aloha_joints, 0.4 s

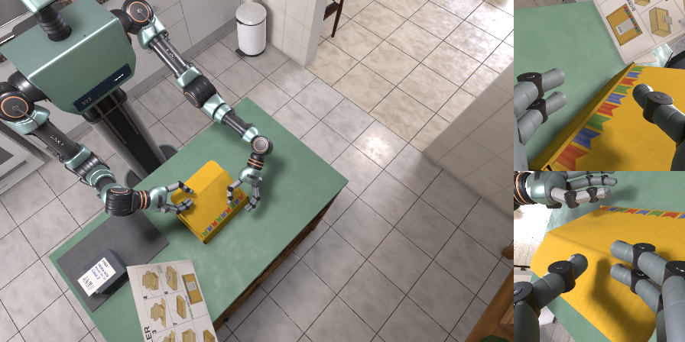R joints 21 -3 105 42 -94 94, 575 -62 229, 37 70 -61, 34 -71 -61, 20, tips 0 -19 145, 12 18 147, -12 17 147. L joints 47 2 38 64 -74 38, 701 55 139, 26 -85 -46, -70 -49 51, 59, tips 0 39 145, 12 -38 146, -12 -38 147. Torso joints 833. Base. Camera 1002 -160 1251, -28 30 -91, 74 67 -1
[0.818, 0.028, 0.670, 1.118, -1.285, 0.669, 0.47, 0.000, 0.039, 0.145, 0.012, -0.038, 0.146, -0.012, -0.038, 0.147, 0.364, -0.044, 1.833, 0.734, -1.641, 1.644, 0.16, 0.000, -0.019, 0.145, 0.012, 0.018, 0.147, -0.012, 0.017, 0.147, 0.833, 0.000, 0.000, 0.000]

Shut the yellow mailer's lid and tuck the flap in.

[0.820, 0.028, 0.666, 1.119, -1.284, 0.667, 0.47, 0.000, 0.039, 0.146, 0.012, -0.038, 0.146, -0.012, -0.037, 0.147, 0.196, -0.056, 1.945, 0.721, -1.549, 1.541, 0.16, 0.000, -0.018, 0.146, 0.012, 0.018, 0.147, -0.012, 0.018, 0.147, 0.833, 0.000, 0.000, 0.000]
